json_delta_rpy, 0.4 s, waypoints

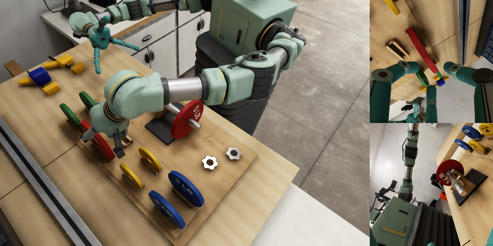R 532 -136 229, -26 97 0, 0 0 -100, 142, tips 0 -109 127, 95 54 129, -95 55 129. L 717 167 224, 33 -47 -82, 92 35 17, 45, tips 0 31 147, 27 -15 147, -27 -15 146. Base. Camera 720 585 738, -33 -49 -81, -83 55 1

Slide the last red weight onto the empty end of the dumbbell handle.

{"right": {"position": {"x": -1.6, "y": -4.3, "z": -85.0}, "thumb": {"thumb_x": 0.0, "thumb_y": 8.3, "thumb_z": 6.6}, "index": {"index_x": -7.0, "index_y": -3.8, "index_z": 5.4}, "middle": {"middle_x": 6.0, "middle_y": -3.9, "middle_z": 4.7}}, "left": {"position": {"x": 4.8, "y": -27.9, "z": -61.3}, "thumb": {"thumb_x": 0.0, "thumb_y": 0.2, "thumb_z": 0.1}, "index": {"index_x": 0.5, "index_y": 0.1, "index_z": -0.2}, "middle": {"middle_x": -0.2, "middle_y": 0.1, "middle_z": -0.1}}, "base": {"forward": 0.0, "left": -0.1, "turn_left": 0.0}}
